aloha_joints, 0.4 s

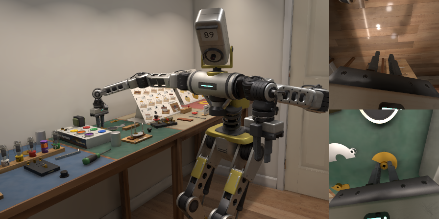R joints 93 77 -113 49 -77 76 -136, 367 -668 21, 0 -1 -100, 96 28 -1, 21. L joints 69 82 -56 93 88 -104 7, 384 486 147, -1 0 -100, 6 100 0, 26. Torso joints 346. Base. Camera 1155 981 501, -61 -77 -21, -78 63 -4
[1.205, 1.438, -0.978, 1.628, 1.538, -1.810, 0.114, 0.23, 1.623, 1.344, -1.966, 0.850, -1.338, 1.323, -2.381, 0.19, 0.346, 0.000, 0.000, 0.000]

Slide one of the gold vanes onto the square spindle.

[1.205, 1.438, -0.978, 1.628, 1.538, -1.810, 0.113, 0.23, 1.840, 1.378, -1.871, 0.886, -1.517, 1.575, -2.356, 0.11, 0.346, 0.000, 0.000, 0.000]
